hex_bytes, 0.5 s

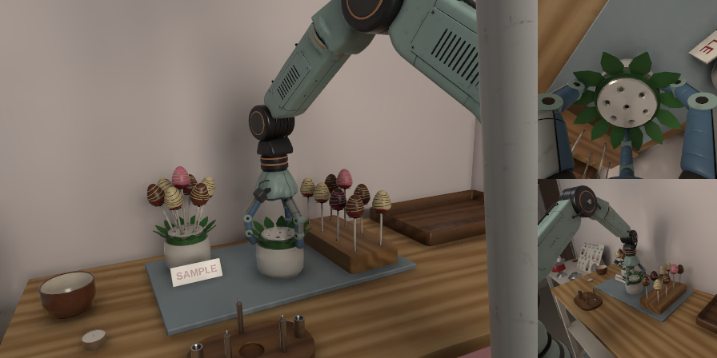R 8 319 847, 2 100 0, -63 2 78, 104, tips 0 -65 147, 51 27 146, -51 27 146. Base. Camera 415, -1 22 98, 100 5 0

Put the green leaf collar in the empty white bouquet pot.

80080080080080080035980076F8008688447FF7958547FF800800800
